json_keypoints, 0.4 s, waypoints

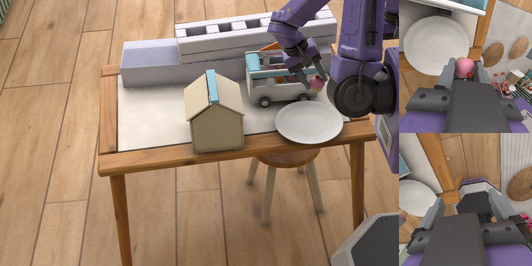R 422 43 677, 0 0 -100, 0 -100 0, 94. L 381 262 649, 1 -44 -90, 0 -90 44, 42. Camera -974 560 1655, 76 3 -65, -4 -100 -8
{"right": {"points": [421.6, 42.9, 797.1, 421.6, 100.0, 677.1, 421.6, -14.0, 677.1]}, "left": {"points": [379.8, 314.8, 757.1, 380.5, 234.2, 662.8, 380.6, 290.4, 635.5]}}

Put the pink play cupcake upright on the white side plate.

{"right": {"points": [421.8, 43.0, 797.1, 421.8, 100.0, 677.1, 421.8, -14.0, 677.1]}, "left": {"points": [348.4, 311.3, 665.9, 348.5, 232.2, 570.9, 348.5, 285.9, 544.9]}}
